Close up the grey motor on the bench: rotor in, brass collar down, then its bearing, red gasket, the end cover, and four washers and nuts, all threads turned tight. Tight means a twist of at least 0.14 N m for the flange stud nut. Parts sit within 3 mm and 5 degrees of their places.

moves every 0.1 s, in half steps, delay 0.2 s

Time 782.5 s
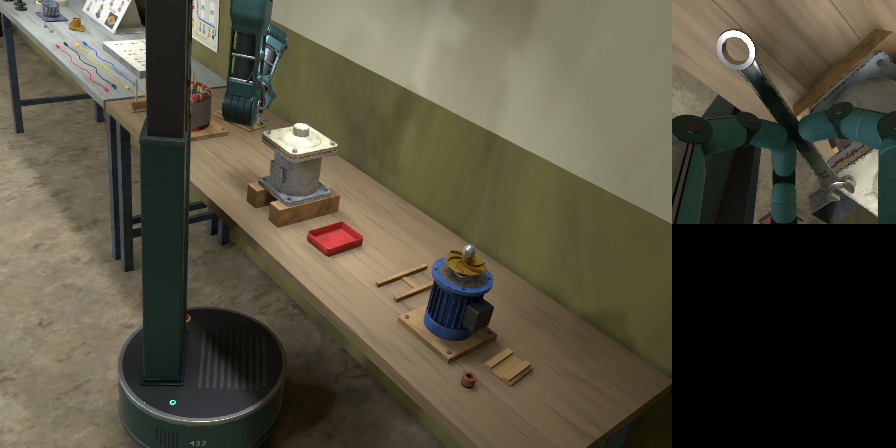C531 R461685712504600500578497438007t500493637i518510637m493504637e461654642

R507510492
R505504494
hold
R502500499
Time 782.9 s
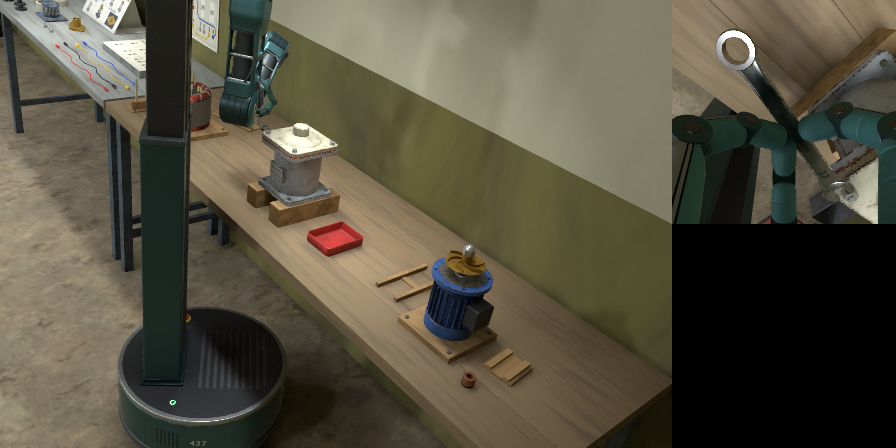C531 R462688711504600501578498438007t500493637i518510637m493504637e459653639

hold
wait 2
R499500498500498500500
hold
hold
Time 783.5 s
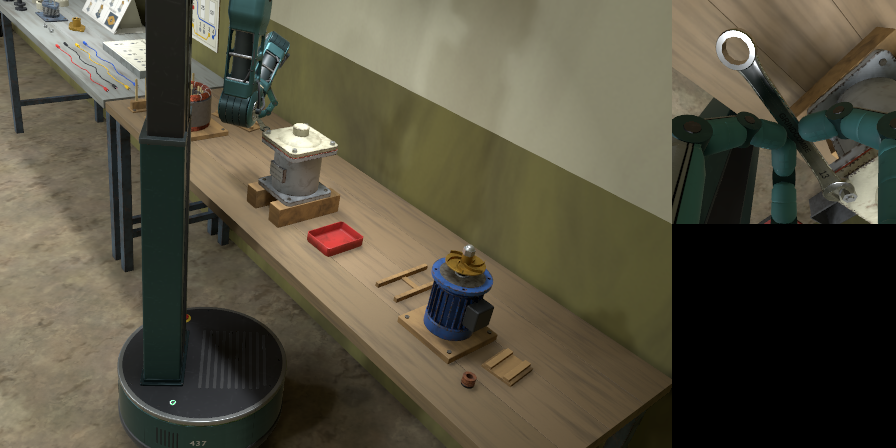C531 R463688710504600501578498438007t500493637i518510637m493504637e459653639

R500498500500498500500
R499498498
R499500498500498500500
hold
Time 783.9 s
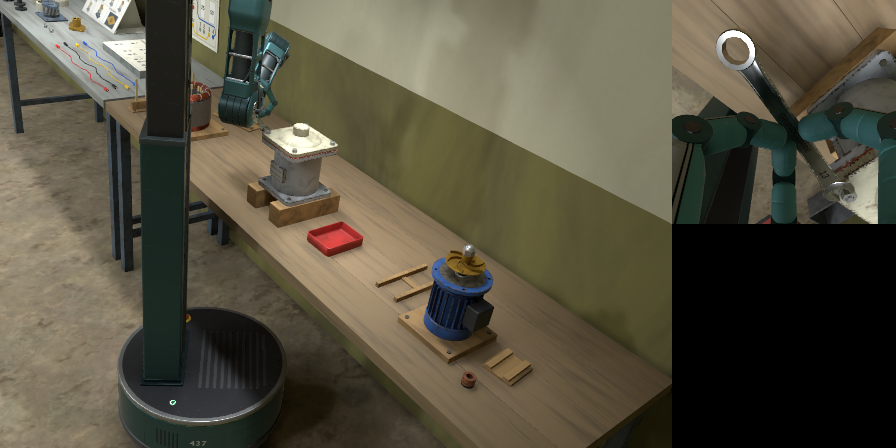C531 R463688710504600501579498439007t500493637i518510637m493504637e459653639

R500500500500498500500
hold
hold
hold
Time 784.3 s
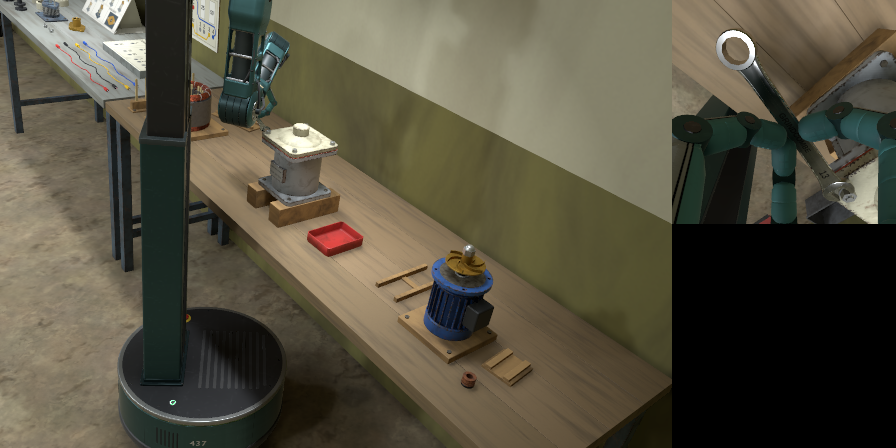C531 R462688710503600501580498440007t500493637i518510637m493504637e459653639

R502498499
R503498498
R502500496
R502500496
hold
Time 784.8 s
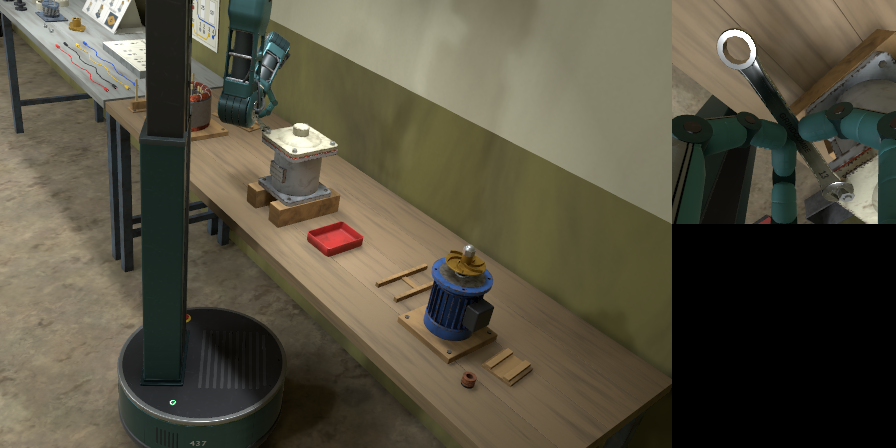C531 R463688710503600501580498440007t500493637i518510637m493504637e459653639

R502500496
hold
hold
hold
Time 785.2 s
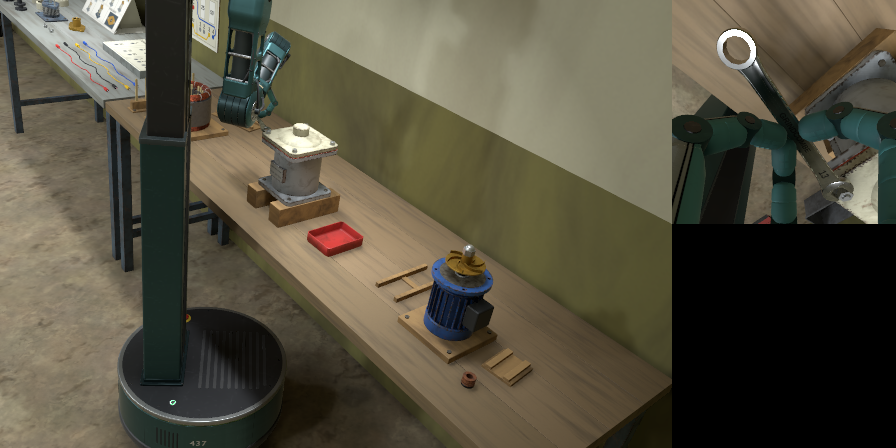C531 R463688709503600501580498440007t500493637i518510637m493504637e459653638

R502500496
R507500492
R509500495500504500500
R513500500500512500500
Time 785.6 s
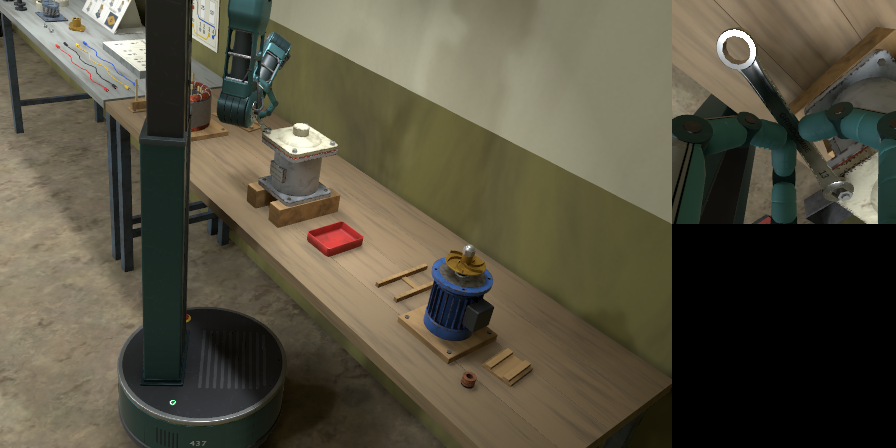C531 R464688709503600501580498440007t500493637i518510637m493504637e459653638

R519500505500522500500
R526500508499528498500
R532500508499530498500
R530500507500530500500
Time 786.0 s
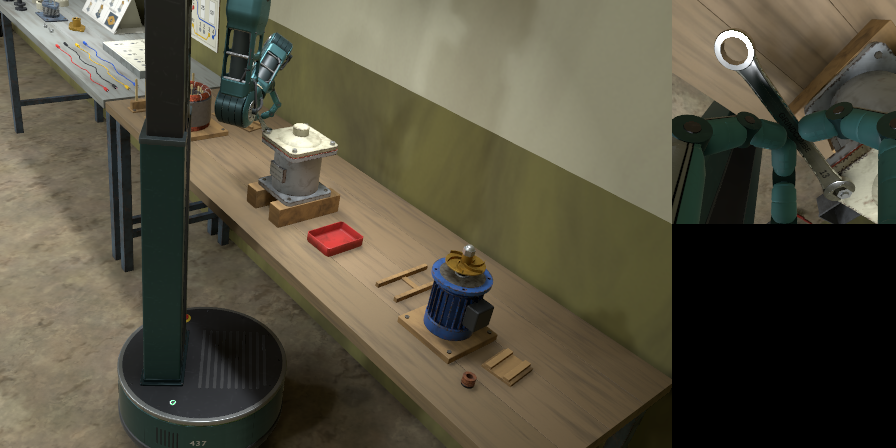C531 R466688709503600501573498432007t500493637i518510637m493504637e458653638

R526500505502524499500
R520500503502514499500
hold
R510500500499504498500
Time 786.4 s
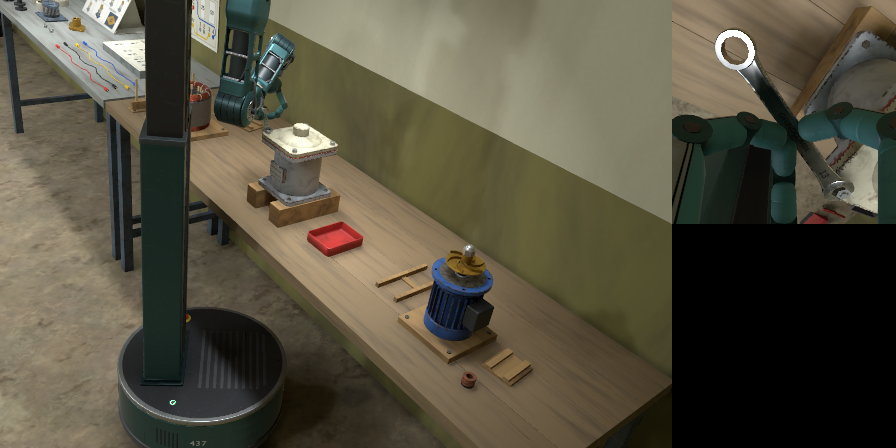C531 R470688711503600500560498420007t500493637i518510637m493504637e457653638

hold
hold
R513500500500504500500
R517500499500508500500
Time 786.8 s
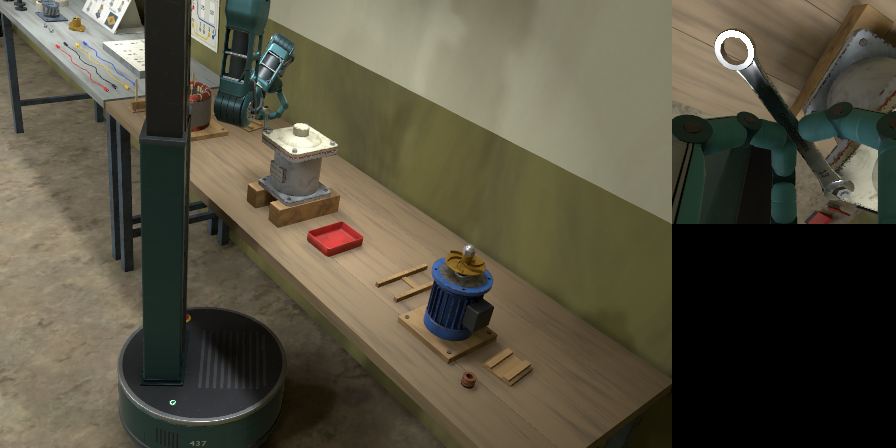C531 R470688711503600499558498419007t500493637i518510637m493504637e458653639

R518500501502508499500
R517500499502508499500
R516500501
hold
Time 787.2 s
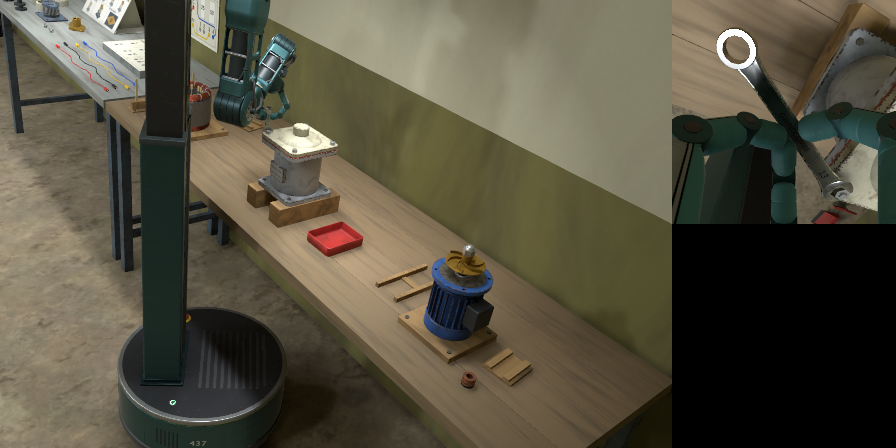C531 R472688711503600500554498416007t500493637i518510637m493504637e457653639

R512500499499502498500
hold
hold
R506500498500498500500
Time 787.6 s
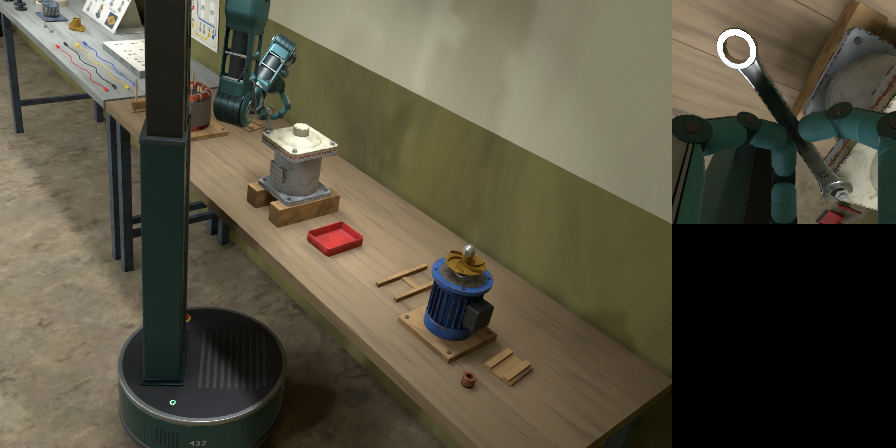C531 R472688711503600499552498415007t500493637i518510637m493504637e457653639

R503500498
R500500500500496500500
R496500501
R495498506
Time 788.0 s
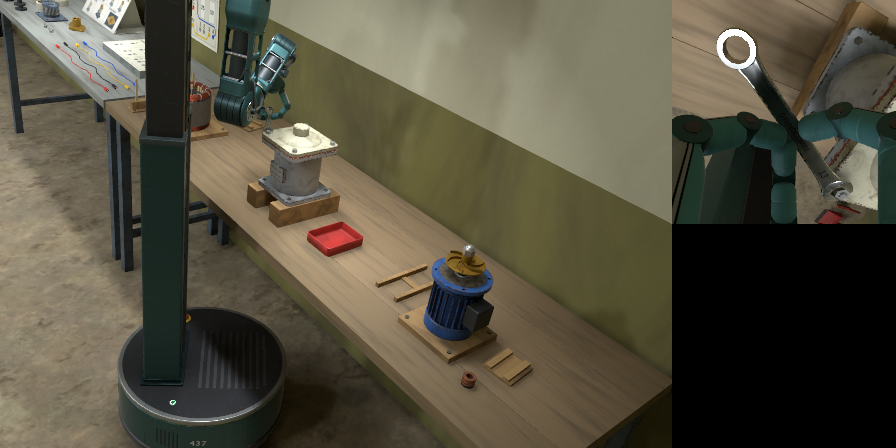C531 R472688711503600499553498415007t500493637i518510637m493504637e457653639

R494496515
R494490525
R493484530
R492476526t500503497
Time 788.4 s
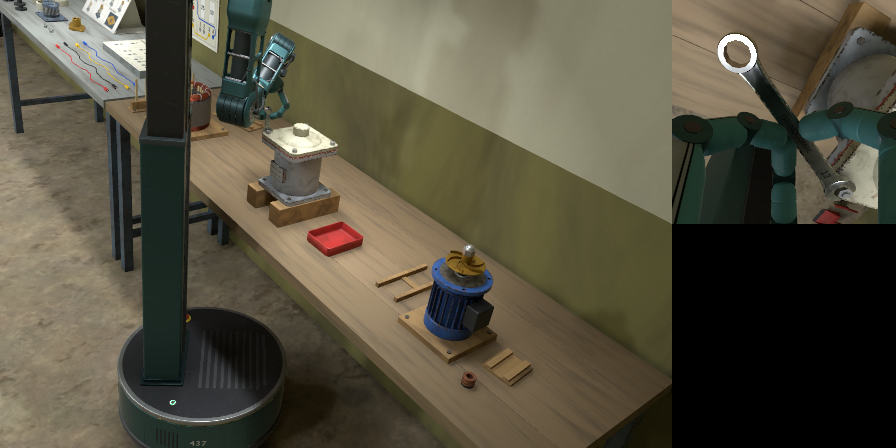C531 R471688712503600499554497416008t500493637i519511637m493504637e458653639

R495474516i493496496m506496495
R499484506t500504497i492496495m507496494
R500494500t500505497i492495495m508495494
Rt500505496i491495494m509495493
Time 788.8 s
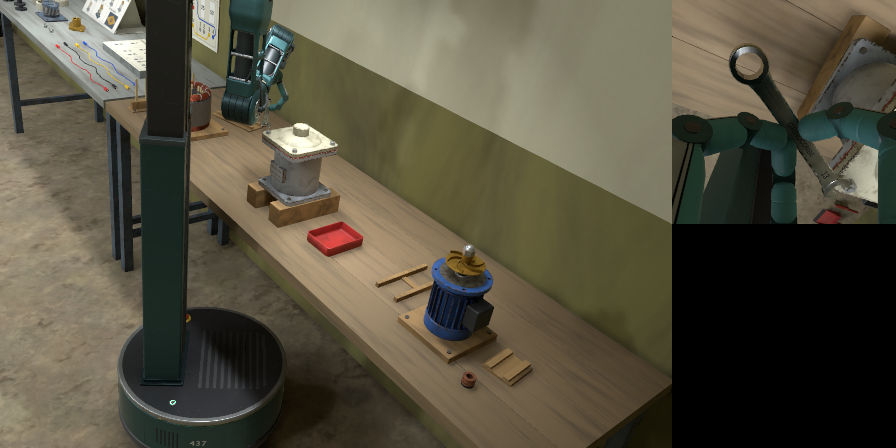C531 R470684717503600499554498416007t500493636i518510637m493504637e460654645

Rt500506496i490494494
Ri490494493m510494492
R499498508i489494493
R495494516t500507495i488493492m511494491
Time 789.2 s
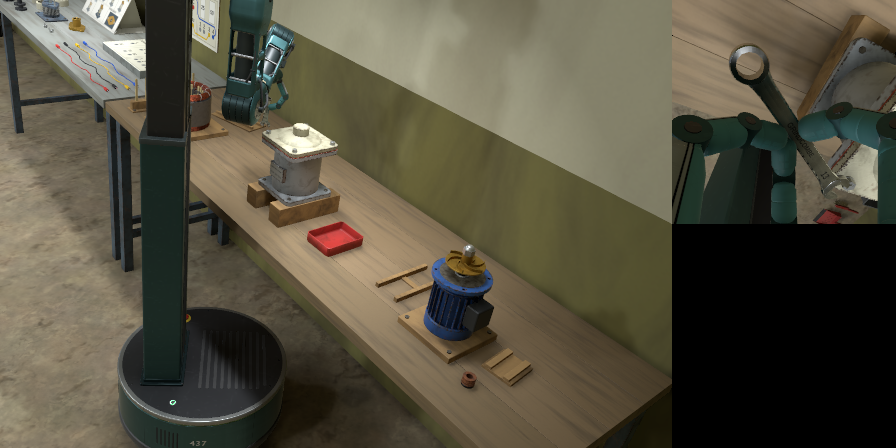C531 R470683717503600500554498416007t500493636i518510637m494504637e461654645

R489492529500498500500m512493490
R480490540500494500500t500508494i487493491
R459494545500484500500i487492490m513493489
R436502542501474502500t500509493i486492489m513492488
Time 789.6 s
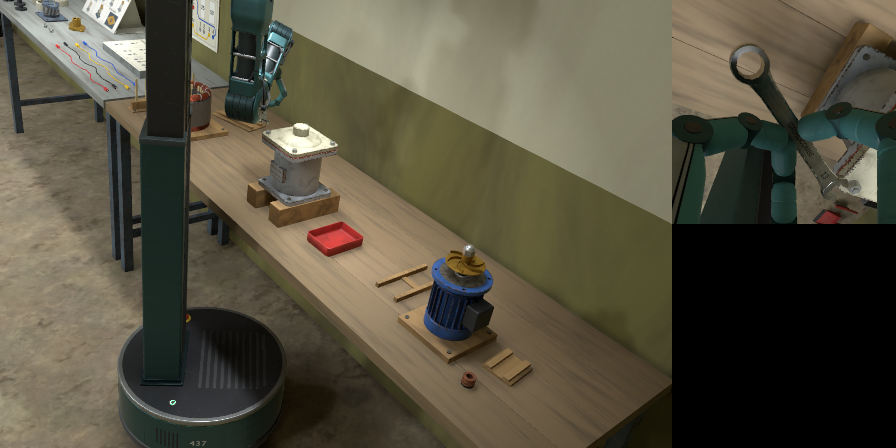C531 R468682721503600500555498417006t500494636i518510638m494504637e462654649

R424506539501470504500i485492489m514492488
R421508535500468503500i485491488m515492487
R424518533501468502500t500510492i484491488
R429530532500468500500i484490487m516491486
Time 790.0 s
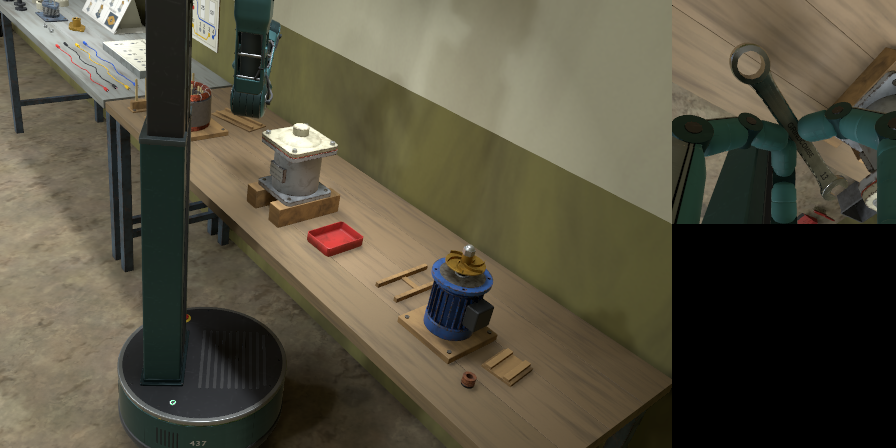C531 R454683730502600500570498429006t500494636i518510637m494504637e463654658

R441550528500472497500t500511491i483490486
R455566524501476494500i482490486m517490485
R469578516500480490500t500512491i482489485m517490484
R477582513501484489500t500512490m518490483
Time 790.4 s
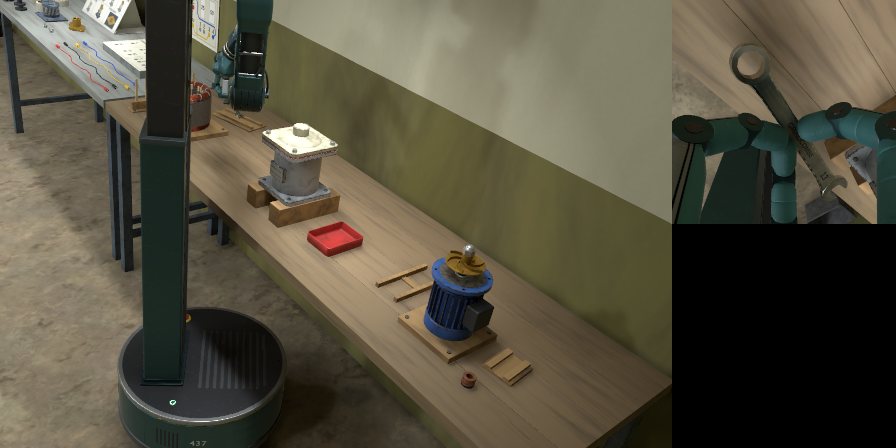C531 R440691737505600500584496446006t500494636i518510637m494504636e461654665

R480584513501484489500i481489484
R481584512501484489500t500513489i480489483m519489482
R481586512501486489500
R483584511503486490500t500514489i479488482m520489481
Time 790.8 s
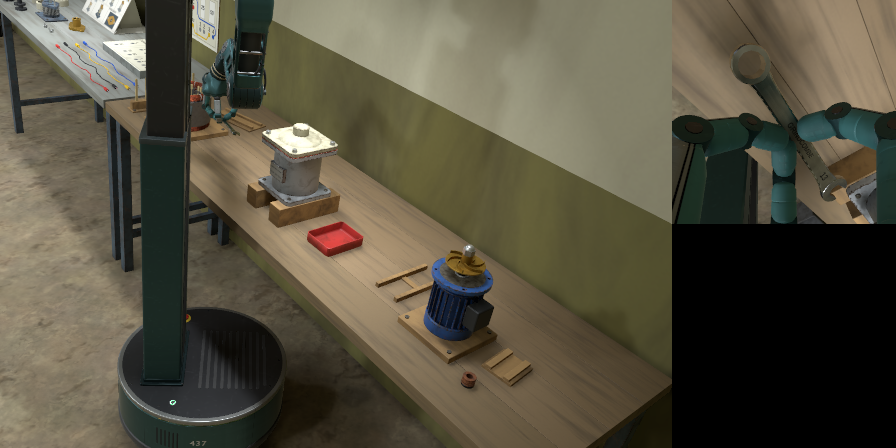C531 R435709740513599501590488458005t500494636i517510638m494504636e459653668

R488584507502490493500t500514488i479488481m520488480
R492584506502494496500i478487480m521488479
R497578502502496499500
R499570498t500515487i477487479m522487478
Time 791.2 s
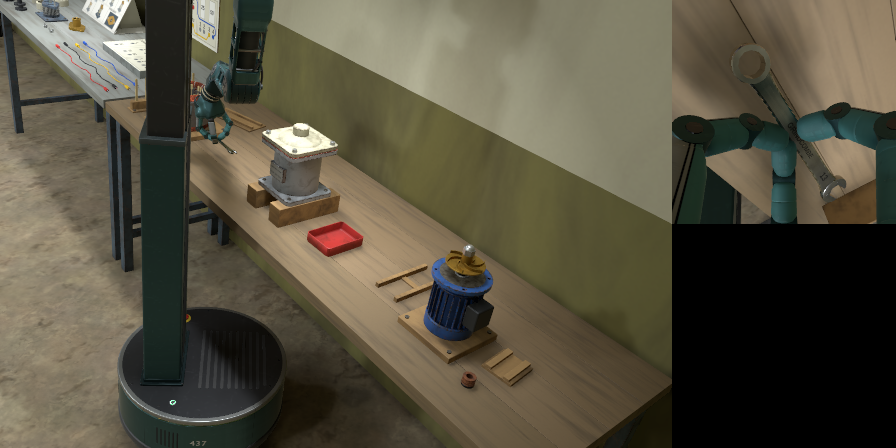C531 R432728742520598503592482465005t500494635i517510638m494504636e457652673

R499554498i477487478m522487477
R500538500500500500500t500516486i476486477m523487477
R500526500m523487476
R500516500t500517485i475486476m524486475
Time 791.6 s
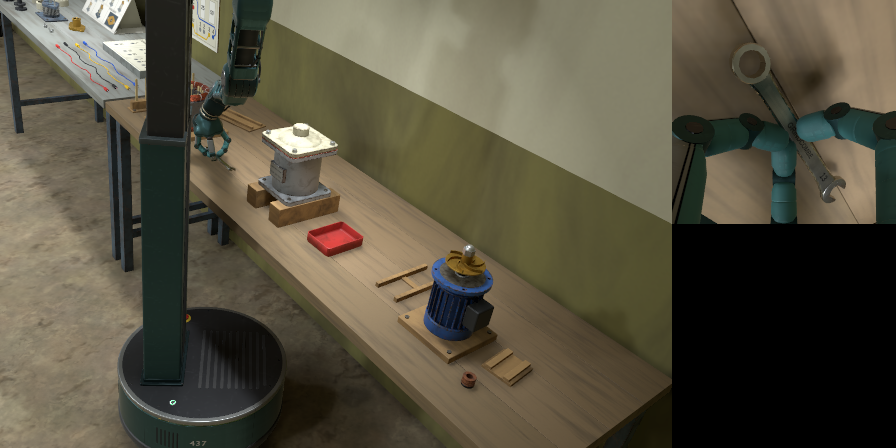C531 R431742743520598504593482467005t500495635i517510638m494504636e454650679

R500508497i476486476m523487476
Rt500513489i479488481m520489481
Rt500515487i477487478m522487478
R500502500t500513489i479488481m520489481
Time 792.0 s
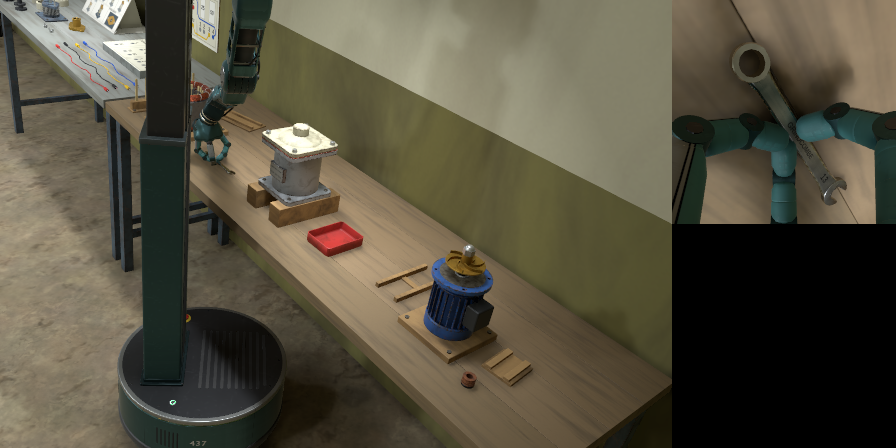C531 R431745743521598504593482467005t500495635i517510638m494504636e453649682

hold
Rt500514488i478487480m521488480
Rt500515487i478487478m521488478
Rt500506493i484491485m513493487
Rt500487501i499500495m493504498
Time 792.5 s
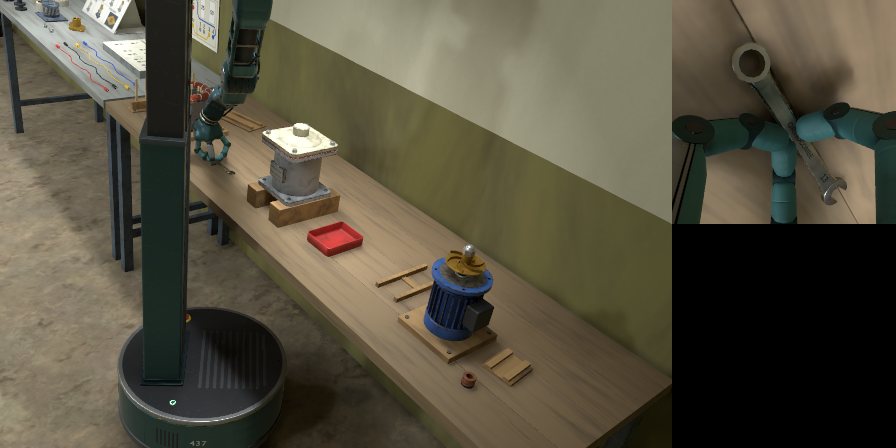C531 R431745743521598504593482467005t500495635i517510638m494504636e453649682

Rt500478503i511506500m479512502
Rt500475504i513507500m476514503
Rt500480503i512507502m478513503
Rt500484502i506503501m491505501
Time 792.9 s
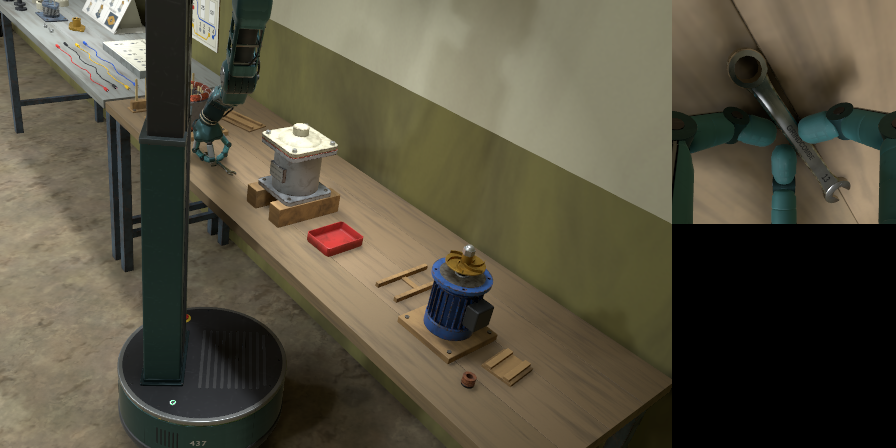C531 R431745742521598504593482467016t500485635i518510635m488507635e453649682

Rt500487503m498501501
Rt500490503m502499500
Rt500492504
hold
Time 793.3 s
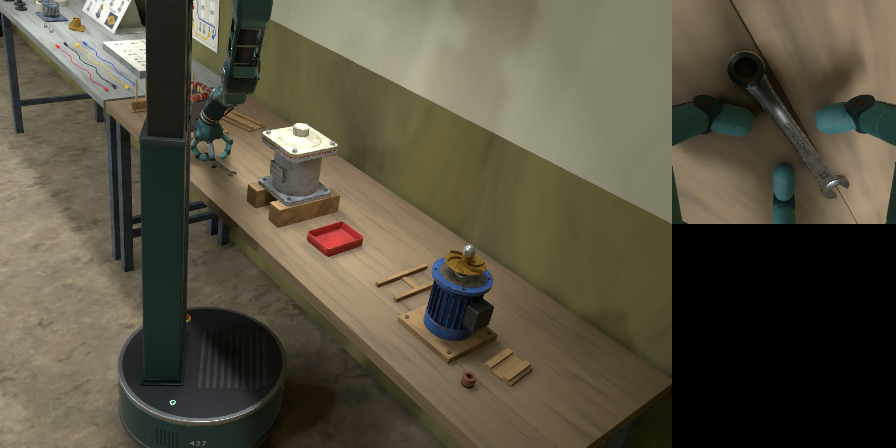C531 R431745743520598504593483467051t500467635i529517638m469518638e453649682

Rt500493504
R500504497t500494504
R499498498t500494504
R499486498t500495504
R502466499500500503500
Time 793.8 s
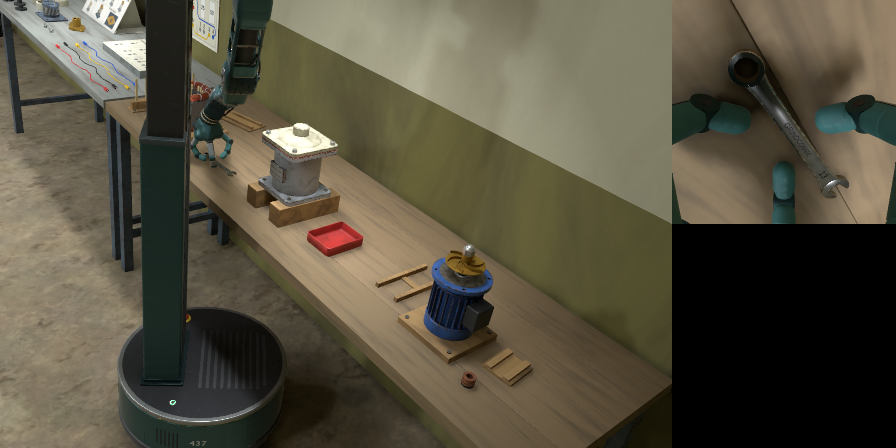C531 R431745743519598505593483467051t500465636i529517638m471517638e454649682

R502448499499500508500t500502500
R503430500495502514500t500506498
R503418500495502516500
R503416500496500518500
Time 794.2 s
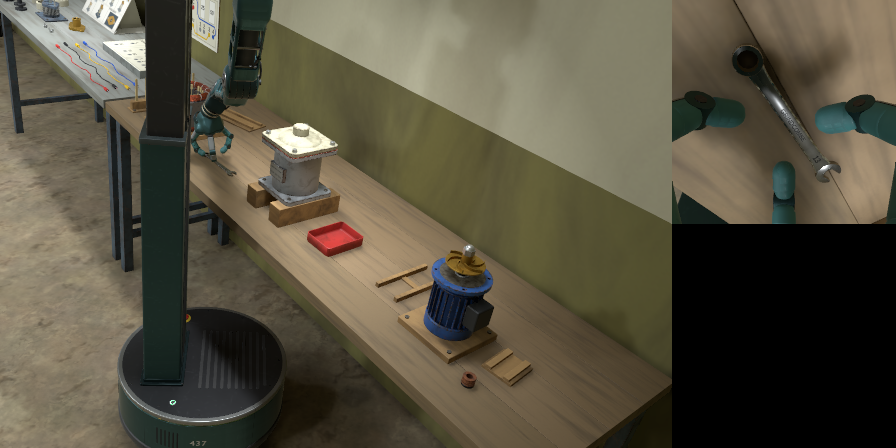C531 R431739743518598504593485467055t500460640i529517638m471517638e456651677

R502424499495500516500
R501442502497502512500
R501464502498502507500
R500482500498500504500
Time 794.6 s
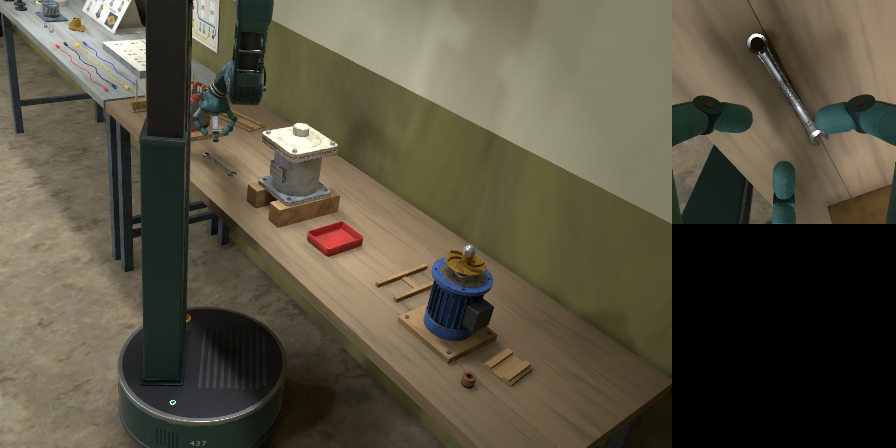C531 R431720742504600501594497467051t500466638i529517638m471517638e459652672

hold
hold
hold
hold
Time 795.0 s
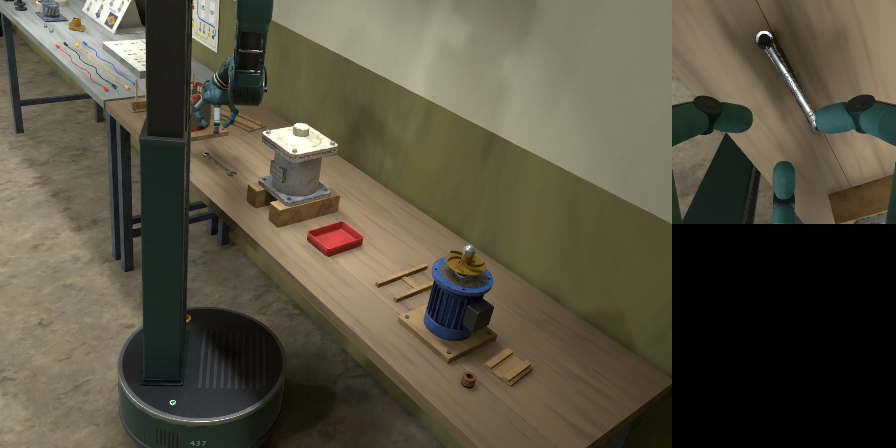C531 R431715742500600500594500466051t500466638i529517638m471517638e460652672

hold
hold
hold
hold
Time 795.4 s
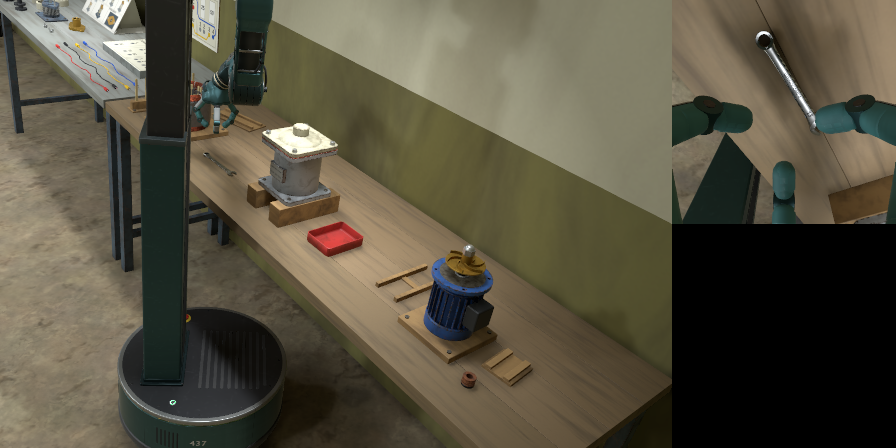C531 R431715743500600500594500466051t500466638i529517638m471517638e460652672

hold
hold
hold
hold
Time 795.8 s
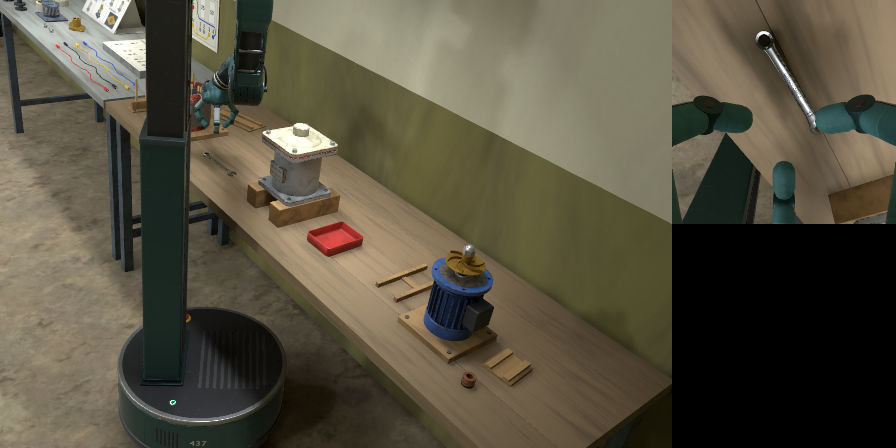C531 R431715743500600500594500466051t500466638i529517638m471517638e460652672

done
